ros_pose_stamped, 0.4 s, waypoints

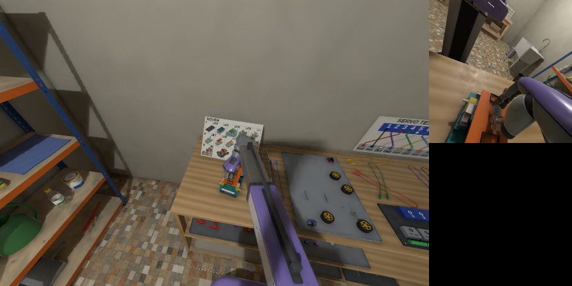R 632 181 914, 1 0 -100, -87 49 0, 22, tips 15 28 122, 24 66 123, 7 66 123, -8 31 78, -18 32 70. Base. Camera 40 186 1680, 75 13 -65, 17 -99 0
pose: {position: {x: 0.6318, y: 0.1812, z: 0.9141}, orientation: {x: -0.504, y: 0.864, z: 0.000, w: 0.004}}
gripper: {position: 0.0224}
thumb: {thumb_x: 0.0151, thumb_y: 0.0283, thumb_z: 0.1217}
index: {index_x: 0.0239, index_y: 0.0658, index_z: 0.1233}
middle: {middle_x: 0.0066, middle_y: 0.0656, middle_z: 0.1229}
ring: {ring_x: -0.0084, ring_y: 0.0310, ring_z: 0.0784}
little: {little_x: -0.0183, little_y: 0.0322, little_z: 0.0702}
base: {forward: 0.0000, left: 0.0000, turn_left: 0.000}

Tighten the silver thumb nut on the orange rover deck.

pose: {position: {x: 0.6314, y: 0.1810, z: 0.9135}, orientation: {x: -0.397, y: 0.918, z: 0.000, w: 0.001}}
gripper: {position: 0.0058}
thumb: {thumb_x: 0.0159, thumb_y: 0.0343, thumb_z: 0.1205}
index: {index_x: 0.0229, index_y: 0.0595, index_z: 0.1223}
middle: {middle_x: 0.0062, middle_y: 0.0612, middle_z: 0.1218}
ring: {ring_x: -0.0084, ring_y: 0.0305, ring_z: 0.0764}
little: {little_x: -0.0178, little_y: 0.0323, little_z: 0.0694}
base: {forward: -0.0002, left: 0.0002, turn_left: 0.000}
